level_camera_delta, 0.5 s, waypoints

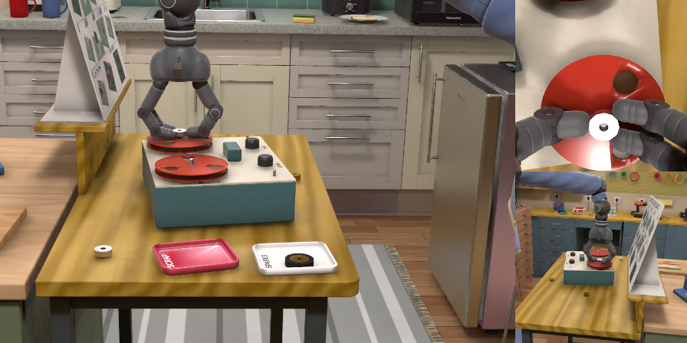R -137 413 1578, 0 100 0, -100 0 3, 18, tips 0 -21 159, 15 20 160, -15 20 160. Base. Camera 512, 1 29 96, 100 -2 0

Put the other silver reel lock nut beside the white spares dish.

R499500501500462500485t500502498i500496499m500496498 B500500500
